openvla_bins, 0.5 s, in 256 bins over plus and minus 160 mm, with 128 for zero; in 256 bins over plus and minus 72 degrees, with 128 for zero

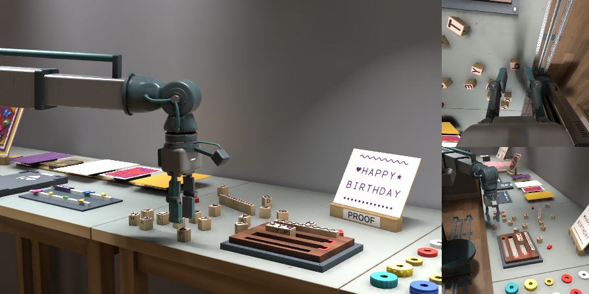R -76 130 1288, 0 99 15, -52 13 -85, 33. Base. Camera 381, 0 -99 -15

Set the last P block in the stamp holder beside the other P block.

128 148 130 128 126 128 87 128 128 128
